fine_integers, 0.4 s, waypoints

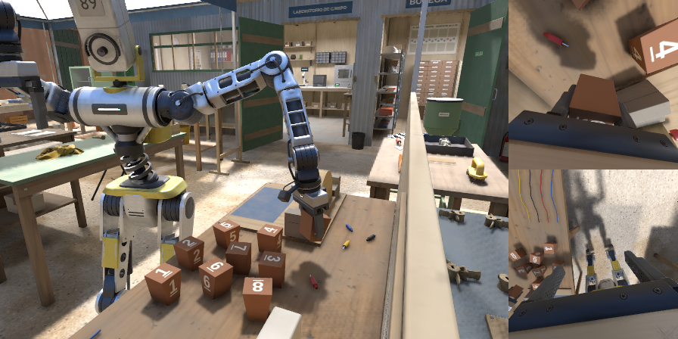R 427 9 409, 0 0 -100, 0 -100 0, 110. L 163 624 88, -9 13 -99, -83 -56 0, 58. Base. Camera 979 633 507, -93 -20 -30, -20 98 -1
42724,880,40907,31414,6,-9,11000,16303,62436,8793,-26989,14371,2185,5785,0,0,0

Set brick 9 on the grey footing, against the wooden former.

42713,846,40896,31415,5,0,11000,14915,61860,12065,-24005,20811,-588,4728,1,-2,-3
